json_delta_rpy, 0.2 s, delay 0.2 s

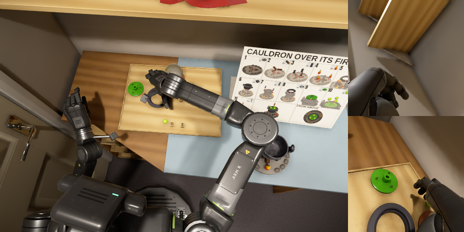R 576 -70 59, -3 5 -100, 87 50 0, 96, tips 15 -36 107, 21 130 107, 4 126 110, -12 122 109, -31 121 89. L 522 214 153, 94 26 -24, -23 -9 -97, 22, tips 15 -21 124, 15 -72 125, 7 -43 74, -10 -40 66, -22 -39 60. Base. Camera 120 -179 927, 37 4 -93, 1 -100 -4

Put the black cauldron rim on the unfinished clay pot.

{"right": {"position": {"x": 0.1, "y": 0.5, "z": -3.7}, "thumb": {"thumb_x": -0.1, "thumb_y": 9.0, "thumb_z": 7.0}, "index": {"index_x": 0.0, "index_y": -9.6, "index_z": 7.6}, "middle": {"middle_x": -0.1, "middle_y": -10.3, "middle_z": 7.8}, "ring": {"ring_x": -0.1, "ring_y": -8.8, "ring_z": 7.3}, "little": {"little_x": 1.5, "little_y": -5.1, "little_z": 5.5}}}
